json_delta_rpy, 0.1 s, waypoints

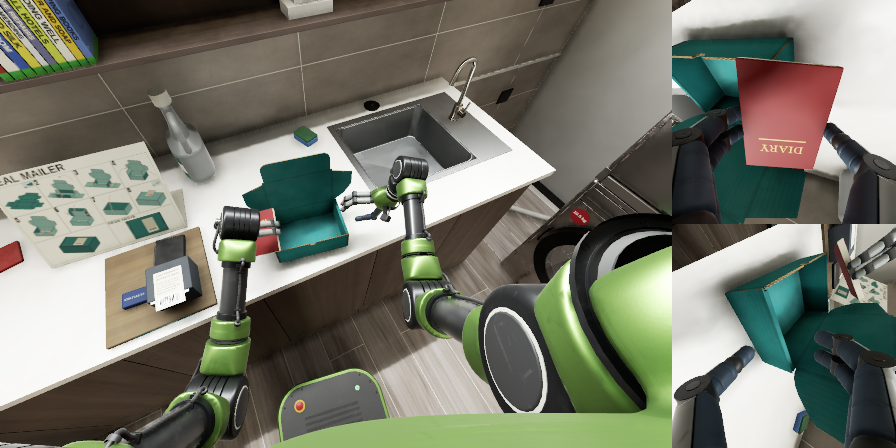R 594 -206 1013, 21 79 -57, 15 55 82, 66, tips 0 -42 146, 12 42 147, -12 41 147. L 579 82 1035, 42 -35 -84, 18 94 -30, 85, tips 0 51 145, 12 -51 146, -12 -51 147. Base. Camera 101 -18 1742, 53 -14 -84, -26 -97 0

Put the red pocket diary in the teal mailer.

{"right": {"position": {"x": 0.3, "y": 0.1, "z": -0.4}, "rotation": {"roll": 0.1, "pitch": 0.0, "yaw": -0.3}, "grip": 0.52, "thumb": {"thumb_x": 0.0, "thumb_y": -0.5, "thumb_z": -0.1}, "index": {"index_x": 0.0, "index_y": 0.2, "index_z": 0.0}, "middle": {"middle_x": 0.0, "middle_y": -0.6, "middle_z": 0.0}}, "left": {"position": {"x": 17.5, "y": -89.0, "z": -13.3}, "rotation": {"roll": 8.2, "pitch": 9.5, "yaw": 5.5}, "grip": 0.55, "thumb": {"thumb_x": 0.0, "thumb_y": -15.3, "thumb_z": -0.4}, "index": {"index_x": 0.0, "index_y": 13.5, "index_z": -0.1}, "middle": {"middle_x": 0.0, "middle_y": 15.0, "middle_z": -0.2}}, "base": {"forward": -0.2, "left": -0.5, "turn_left": 0.0}}
